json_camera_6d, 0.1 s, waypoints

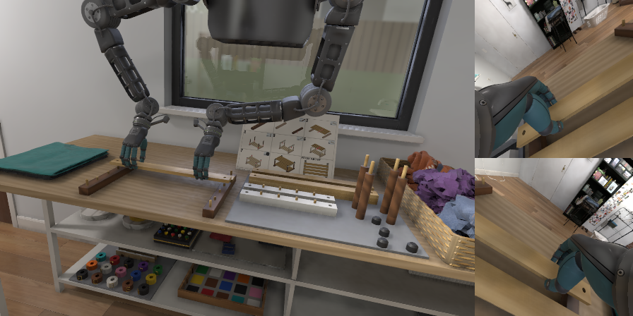R -371 22 1028, -7 95 30, -21 28 -94, 35, tips 15 22 124, 21 71 125, 3 72 125, -13 72 122. L -128 55 984, -8 95 30, 22 -27 94, 35, tips 15 -22 124, 21 -72 125, 4 -72 125, -13 -72 122. Base. Camera 426, 8 -95 -31
{"right": {"position": [-0.371, 0.022, 1.028], "rotation": [0.975, 0.127, -0.183, -0.212, 0.277, -0.937], "gripper": 0.035, "thumb": [0.015, 0.022, 0.124], "index": [0.021, 0.071, 0.125], "middle": [0.003, 0.072, 0.125], "ring": [-0.013, 0.072, 0.122]}, "left": {"position": [-0.128, 0.055, 0.984], "rotation": [-0.973, -0.142, 0.182, 0.215, -0.274, 0.937], "gripper": 0.035, "thumb": [0.015, -0.022, 0.124], "index": [0.021, -0.072, 0.125], "middle": [0.004, -0.072, 0.125], "ring": [-0.013, -0.072, 0.122]}, "base": [0.000, 0.000, 0.000]}

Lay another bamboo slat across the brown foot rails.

{"right": {"position": [-0.370, 0.024, 1.029], "rotation": [0.975, 0.132, -0.179, -0.209, 0.274, -0.939], "gripper": 0.021, "thumb": [0.017, 0.044, 0.119], "index": [0.021, 0.060, 0.122], "middle": [0.004, 0.066, 0.123], "ring": [-0.013, 0.069, 0.121]}, "left": {"position": [-0.128, 0.057, 0.984], "rotation": [-0.974, -0.136, 0.179, 0.212, -0.280, 0.937], "gripper": 0.020, "thumb": [0.016, -0.043, 0.119], "index": [0.021, -0.061, 0.123], "middle": [0.004, -0.065, 0.123], "ring": [-0.012, -0.069, 0.121]}, "base": [0.000, 0.000, 0.000]}
